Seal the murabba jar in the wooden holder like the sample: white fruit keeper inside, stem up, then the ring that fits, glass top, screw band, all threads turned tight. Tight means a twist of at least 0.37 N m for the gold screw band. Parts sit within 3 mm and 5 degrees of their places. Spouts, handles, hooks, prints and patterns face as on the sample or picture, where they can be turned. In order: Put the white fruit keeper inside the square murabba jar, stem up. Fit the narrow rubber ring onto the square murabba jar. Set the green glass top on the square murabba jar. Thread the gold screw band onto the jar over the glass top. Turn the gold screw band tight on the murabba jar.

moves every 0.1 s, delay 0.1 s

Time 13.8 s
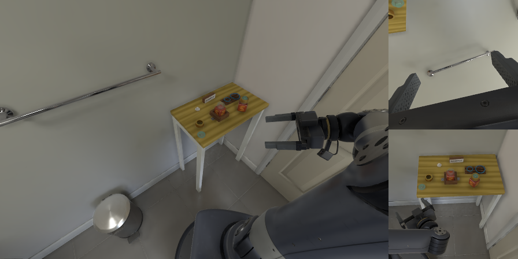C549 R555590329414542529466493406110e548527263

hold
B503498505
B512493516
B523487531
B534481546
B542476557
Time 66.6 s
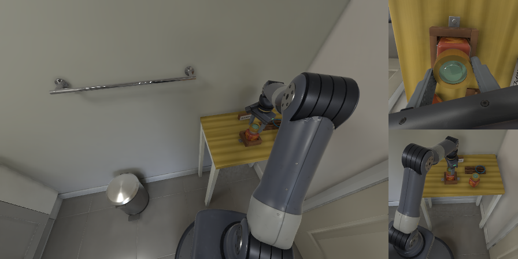C549 R580646383500600500453500588053e559545312

R500500499500549500500
R500500499500554500500
R500499499500555500500
R500499499500555500500
R500499499500554500500
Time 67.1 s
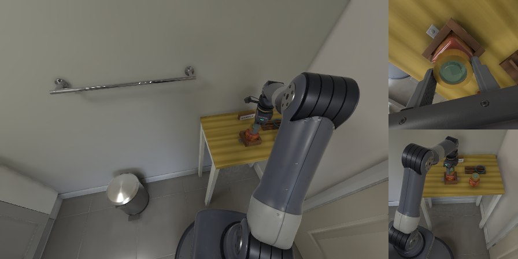C549 R580646382500600500544500590053e559545312

R500499499500554500500
R500499499500554500500
R500499499500554500500
R500499499500554500500
R500499500500554500500
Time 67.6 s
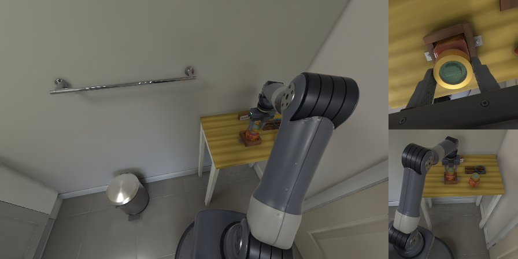C549 R580646382500600500600500509053e559545312

R500499500501555500500
R500499499501555500500
R500499499501554500500
R500499500500555500500
R500499500500555500500
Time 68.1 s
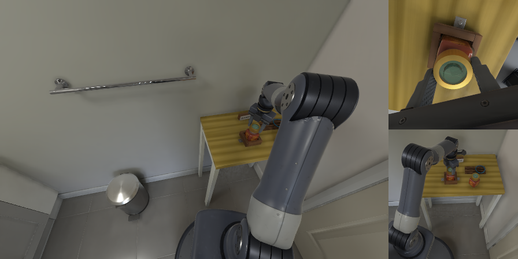C549 R580646382500600499559499419053e559545312

R500499499501554500500
R500499499501554500500
R500499500501554500500
R501499500501554500500
R501499499501554500500
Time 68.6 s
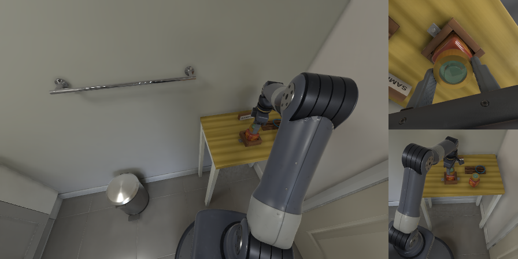C549 R580646382500600499462499408053e559545312

R501499499501555500500
R500499499500554499500
R500499499500552499500
R501499499500545500500
R501499499501533500500
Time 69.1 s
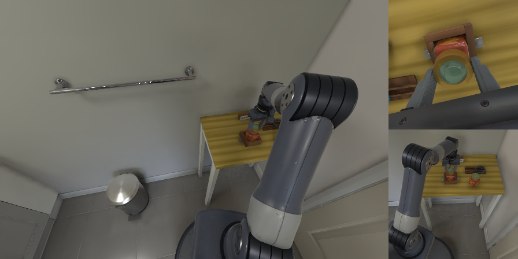C549 R580646383500600500402500482053e559545312

R500499499500518499500
R500499499500505499500
hold
hold
R501499499500500500510
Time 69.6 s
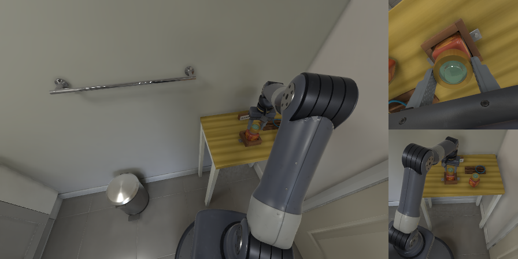C549 R580646383500600500400500505053e559545312

hold
hold
hold
R499500499500494499500
R500500499500482500500
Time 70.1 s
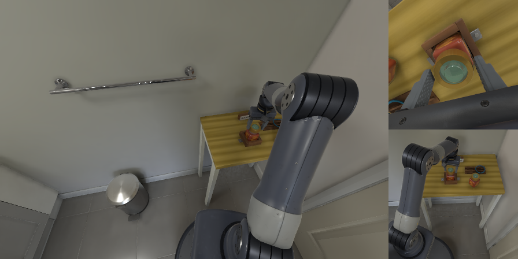C549 R581646383500600500400500504063e559545312

R500499499500468500500
R500499499500455500500
R500499499500448500500
R500500499500447500500
R500500499500445500500
